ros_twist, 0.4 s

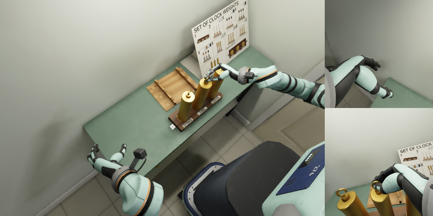R 478 -97 259, 34 79 -51, 92 -40 0, 0, tips 12 37 103, 20 44 106, 7 44 105. L 468 350 322, 63 -44 -64, -58 -82 0, 66, tips 13 0 105, 20 -79 106, 5 -79 105. Base. Camera 265 337 866, 34 -31 -89, -65 -76 2

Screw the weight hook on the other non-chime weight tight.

right_twist: {linear: {x: 0.000, y: -0.001, z: 0.000}, angular: {x: 0.00, y: 0.00, z: 0.00}}
right_gripper: {position: 0.009}
right_thumb: {thumb_x: -0.009, thumb_y: -0.096, thumb_z: 0.040}
right_index: {index_x: 0.014, index_y: 0.074, index_z: 0.022}
right_middle: {middle_x: 0.007, middle_y: 0.067, middle_z: 0.021}
left_twist: {linear: {x: 0.000, y: 0.000, z: 0.000}, angular: {x: 0.00, y: 0.00, z: 0.00}}
left_gripper: {position: 0.066}
left_thumb: {thumb_x: 0.000, thumb_y: 0.000, thumb_z: 0.000}
left_index: {index_x: 0.000, index_y: 0.000, index_z: 0.000}
left_middle: {middle_x: 0.000, middle_y: 0.000, middle_z: 0.000}
cmd_vel: {linear: {x: 0.000, y: 0.000}, angular: {z: 0.000}}
